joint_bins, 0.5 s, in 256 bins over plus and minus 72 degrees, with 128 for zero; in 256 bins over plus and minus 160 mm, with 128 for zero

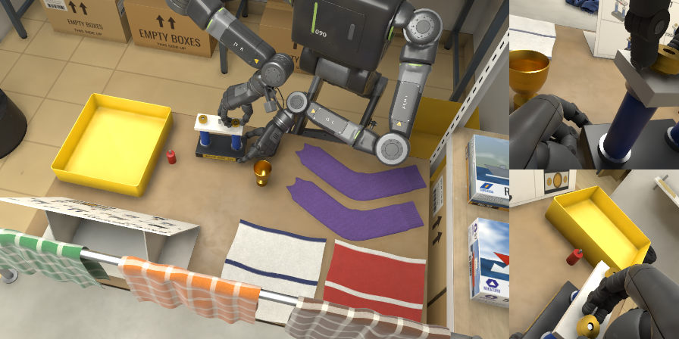R joints 113 22 -114 117 82 -102 150, 411 -138 152, 1 -3 -100, 50 -87 3, 21, tips 16 28 124, 24 66 126, 7 63 125, -10 43 56, -22 41 51. L joints 48 15 -91 110 -11 -76 141, 405 -122 19, 30 -71 -64, -92 -39 0, 50, tips 14 -2 124, 14 -91 125, 6 -45 63, -10 -43 56, -22 -41 51. Torso joints 292. Base. Camera 1099 304 1173, -47 -26 -84, -50 87 1

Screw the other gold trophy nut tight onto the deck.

128 128 128 128 128 128 128 84 127 125 128 128 130 128 128 135 128 128 126 133 128 126 132 128 128 128 128 128 128 128 94 128 128 128 128 128 128 128 128 128 128 128 128 128 128 128 128 128 128 128
